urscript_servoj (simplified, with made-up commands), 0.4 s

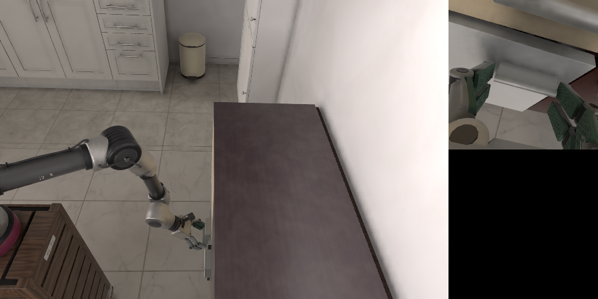R joints 57 91 80 40 -39 -7, 472 -690 457, -2 -72 -70, -100 3 -1, 85. Camera -159 -710 1684, 69 -6 -72, -3 -100 5
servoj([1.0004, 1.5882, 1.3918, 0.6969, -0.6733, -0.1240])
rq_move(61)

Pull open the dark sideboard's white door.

servoj([0.8464, 1.5834, 1.4054, 1.1379, -0.7227, -0.1630])
rq_move(83)
